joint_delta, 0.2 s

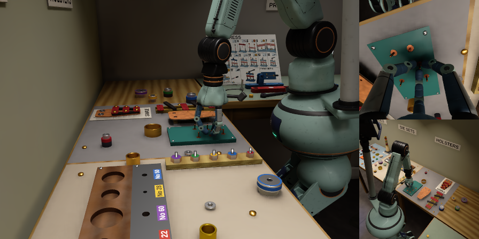R joints -31 24 131 -14 18 -15, 290 190 30, 1 0 -100, 50 87 0, 14, tips 0 -15 146, 13 8 146, -13 7 147. Torso joints 272. Base. Camera 271 1074 379, 13 -93 -33, -99 -13 0

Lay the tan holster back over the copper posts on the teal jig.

R501484501510513488527t500481500i517509501m484509500 B500500500
